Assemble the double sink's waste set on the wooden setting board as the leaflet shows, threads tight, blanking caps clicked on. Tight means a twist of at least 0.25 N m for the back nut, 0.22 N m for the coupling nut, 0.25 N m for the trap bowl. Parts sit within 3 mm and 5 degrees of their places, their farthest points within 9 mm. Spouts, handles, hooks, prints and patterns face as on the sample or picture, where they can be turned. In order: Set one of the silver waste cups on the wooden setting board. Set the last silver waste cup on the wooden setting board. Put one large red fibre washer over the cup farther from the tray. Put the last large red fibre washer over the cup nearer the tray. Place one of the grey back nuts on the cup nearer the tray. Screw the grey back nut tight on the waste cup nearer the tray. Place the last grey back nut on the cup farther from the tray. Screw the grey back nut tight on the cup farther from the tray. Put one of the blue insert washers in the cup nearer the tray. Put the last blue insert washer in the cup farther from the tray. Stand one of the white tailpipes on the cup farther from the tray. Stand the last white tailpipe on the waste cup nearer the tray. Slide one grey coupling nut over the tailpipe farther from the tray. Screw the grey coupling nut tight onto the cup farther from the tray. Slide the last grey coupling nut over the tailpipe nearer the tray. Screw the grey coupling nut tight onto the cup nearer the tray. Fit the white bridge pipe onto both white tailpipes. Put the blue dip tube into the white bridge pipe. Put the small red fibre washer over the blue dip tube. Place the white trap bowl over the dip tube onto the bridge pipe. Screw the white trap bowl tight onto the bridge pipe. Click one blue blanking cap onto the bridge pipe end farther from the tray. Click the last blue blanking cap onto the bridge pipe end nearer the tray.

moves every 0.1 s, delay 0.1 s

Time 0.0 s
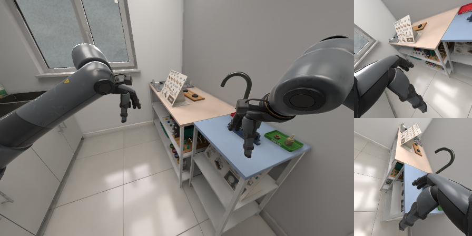C530 R551559324500600500510500599096t517487622i529606624m506607625r482607621e623546264 L453556361500600499490499401096t517513622i529394623m506393625r482393621e391555288 E506530

hold
R500499500 L500499500
R500496500e500496500 L500496500e500496500
R500491500e500491500 L500491500e500491500
R500487500e500487500 L500487500e500487500
R500484499e500483500 L500484499e500484500
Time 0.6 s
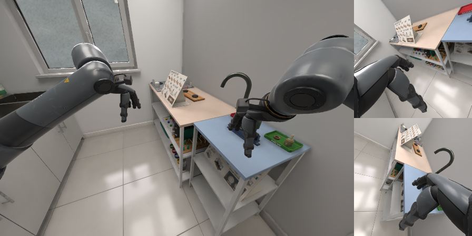C530 R551559324500600500510500599096t517487622i529606624m506607625r482607621e623545264 L453556361500600499490499401096t517513622i529394623m506393625r482393621e391554288 E506530

R500480499e501480499 L500480499e499479500
R500477500e500477500 L500476500e500477500
R500474500e499476501 L500473500e501476501
R500475500e499478502 L500475500e501478502
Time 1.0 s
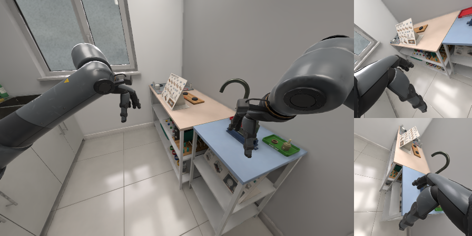C530 R551559324500600500510500599096t517487622i529606624m506607625r482607621e623544264 L453555361500600499490499401096t517513622i529394623m506393625r482393621e391554288 E506530

R500476500e500479501 L500477500e500478501
R500477500e500478500 L500477500e500478500
R500479500e500479500 L500479500e500480500
R500480500e500480500 L500480500e500480500
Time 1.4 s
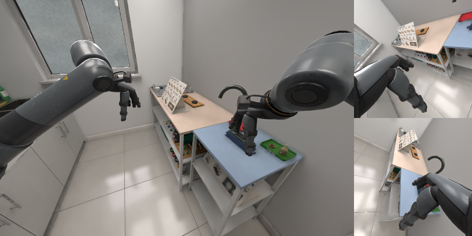C530 R551557324500600500510500599096t517487622i529606624m506607625r482607621e623544264 L453554361500600499490499401096t517513622i529394623m506393625r482393621e391553289 E506530

R500481500e500480500 L500481500e500480500
R500480500e500479499 L500479500e500479500
R500481500e500481500 L500481499e500481500
R500480499e500481500 L500480499e500481500
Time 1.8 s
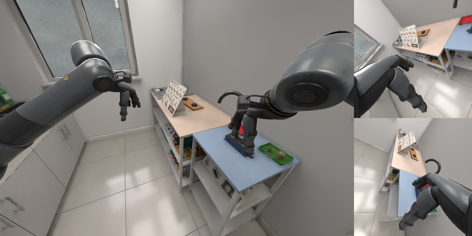C530 R551557324500600500510500599096t517487622i529606624m506607625r482607621e623544264 L453554361500600499490499401096t517513622i529394623m506393625r482393621e391553288 E506530

R500480499e500480500 L500480500e500480500
R500478500e500478500 L500478500e500478500
R500477500e500477500 L500478500e500477500
R500477500e500477500 L500477500e500477500
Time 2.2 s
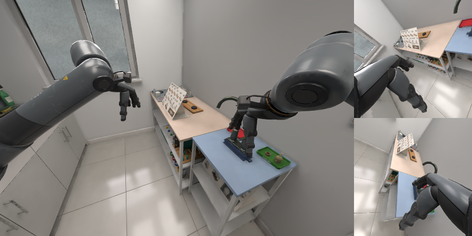C530 R551558324500600500510500599096t517487622i529606624m506607625r482607621e623544264 L453554361500600499490499401096t517513622i529394623m506393625r482393621e391554288 E506530

R500477500e500477500 L500477500e500477500
R500478500e500478500 L500478500e500478500
R500480500e500479499 L500480500e499479499
R500483500e500482499 L500483500e499482500
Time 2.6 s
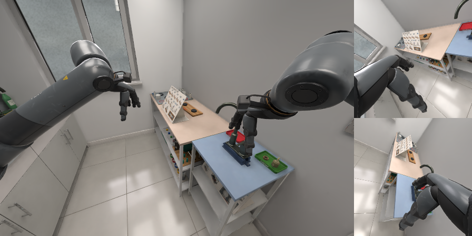C530 R551558324500600500510500599096t517487622i529606624m506607625r482607621e623544264 L453554361500600499490499401096t517513622i529394623m506393625r482393621e391554288 E506530

R500484500e500485500 L500483500e500484501
R500484500e500485500 L500484500e500485500
R500486500e500485500 L500486500e500486500
R500483499e500483500 L500483499e500484500
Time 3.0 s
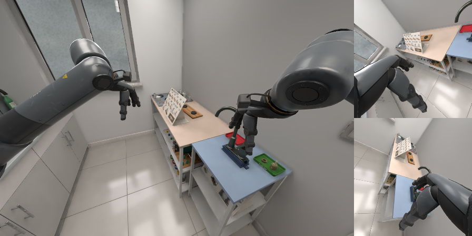C530 R551557324500600500510500599096t517487622i529606624m506607625r482607621e623544264 L453554361500600499490499401096t517513622i529394623m506393625r482393621e391553288 E506530

R500481499e500482500 L500481499e500481500
R500481500e500482500 L500482499e500481500
R500483500e500483500 L500483500e500483500
R500484500e500484500 L500483500e500483500
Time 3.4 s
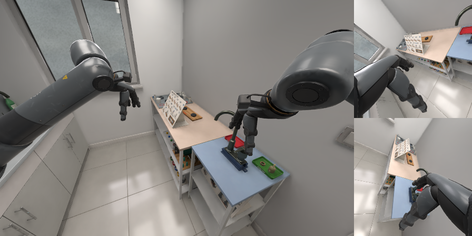C530 R551557324500600500510500599096t517487622i529606624m506607625r482607621e623544264 L453554361500600499490499401096t517513622i529394623m506393625r482393621e391553288 E506530

R500484500e500484500 L500484500e500484500
R500484500e500484500 L500484500e500484500
R500484500e500484500 L500484500e500484500
R500486500e501485499 L500486500e500485499
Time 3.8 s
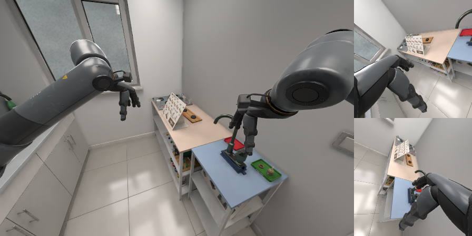C530 R551557324500600500510500599096t517487622i529606624m506607625r482607621e623544264 L453554361500600499490499401096t517513622i529394623m506393625r482393621e391553288 E506530

R500490500e501486498 L500490500e498486499
R500494500e502491498 L500494500e498491499
hold
hold
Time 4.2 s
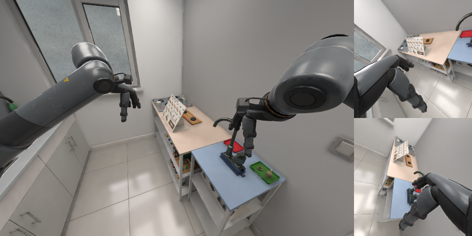C530 R551559324500600500510500599096t517487622i529606624m506607625r482607621e623546264 L453556361500600499490499401096t517513622i529394623m506393625r482393621e390555288 E506530

R500500500
hold
hold
hold
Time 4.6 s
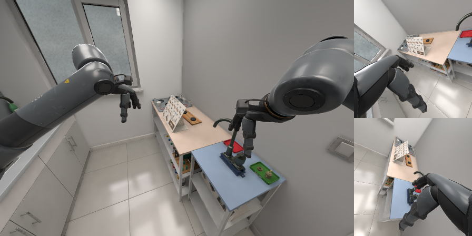C530 R551559324500600500510500599096t517487622i529606624m506607625r482607621e623546264 L453556361500600499490499401096t517513622i529394623m506393625r482393621e391555288 E506530

R498504502499499501500
R495512508497498503500
R491523514495497506500e497519510
R487535519493496509500e495530514
R483547523491496512500e493540514
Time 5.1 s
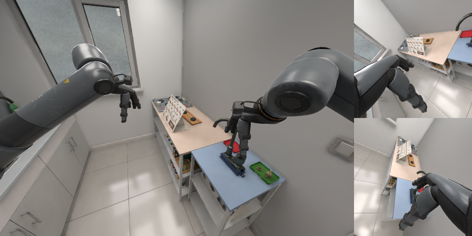C530 R548566328494600494506506600096t517487622i529606623m506607625r482607621e622553268 L453556361500600499490499401096t517513622i529394623m506393625r482393621e391555288 E506530

R479559523489496514500e489548513
R475570520488496516500e487555508
R470581515487497518500e482564502
R466591508486499519500e477569495
